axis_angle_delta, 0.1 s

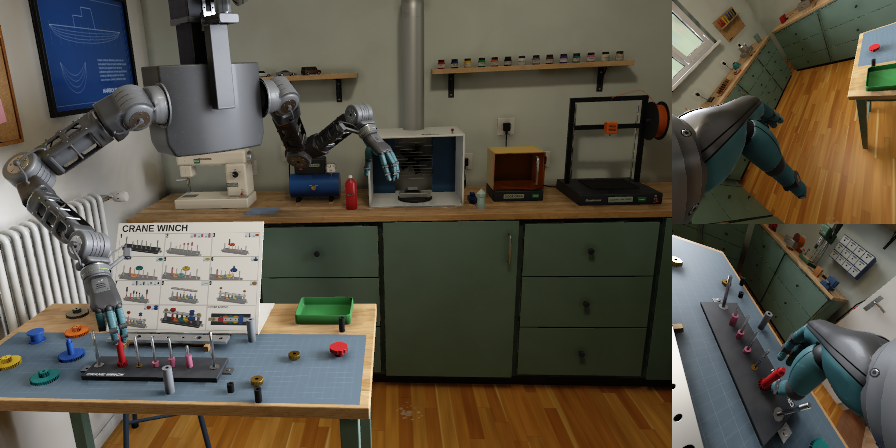R 403 -480 93, 6 1 -100, 98 -16 6, 34, tips 15 22 124, 24 71 125, 5 71 125, -10 41 60. L 303 439 309, 0 0 -100, -100 0 0, 96, tips 15 12 123, 21 -106 124, 4 -106 125, -13 -107 122. Base. Camera 1612 -774 660, -76 59 -28, 63 78 -5

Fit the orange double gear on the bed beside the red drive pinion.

right position: -1.2 -0.1 3.6; rotation: -0.02 0.06 1.00 7.4; gripper: 3.6; thumb: 0.0 -0.2 0.0; index: 0.0 0.2 0.0; middle: 0.1 0.1 0.0; ring: 0.0 0.0 0.4
left position: 0.0 0.0 0.0
base: 0.0 0.0 0.0
